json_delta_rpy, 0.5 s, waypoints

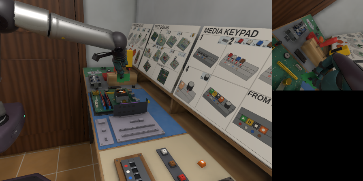R 620 96 127, 36 14 -92, -1 99 15, 0, tips 15 41 124, 24 52 125, 5 53 125, -10 42 56, -22 42 51. Base. Camera 404 -673 372, 34 86 -38, 94 -34 6

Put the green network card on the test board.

{"arm": {"position": {"x": 3.5, "y": 71.2, "z": -53.2}, "rotation": {"roll": 1.4, "pitch": -0.8, "yaw": 0.0}, "thumb": {"thumb_x": 3.0, "thumb_y": 19.1, "thumb_z": -8.0}, "index": {"index_x": -2.6, "index_y": -9.8, "index_z": -4.4}, "middle": {"middle_x": -0.1, "middle_y": -8.8, "middle_z": -4.7}, "ring": {"ring_x": -0.2, "ring_y": 0.3, "ring_z": -0.4}, "little": {"little_x": 0.7, "little_y": -0.9, "little_z": 0.8}}}
